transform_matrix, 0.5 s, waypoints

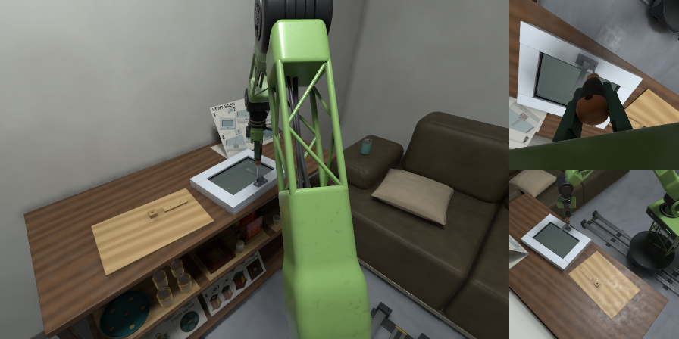R 832 -229 202, 0 0 -100, -88 47 0, 31. Camera 20 158 738, 75 -35 -56, -42 -91 0
matrix: -0.471 -0.882 0.002 0.832 -0.882 0.471 0.002 -0.229 -0.003 0.000 -1.000 0.202; gripper: 0.031

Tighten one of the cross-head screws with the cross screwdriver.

matrix: -0.963 -0.269 0.004 0.833 -0.269 0.963 0.001 -0.229 -0.004 0.000 -1.000 0.201; gripper: 0.001
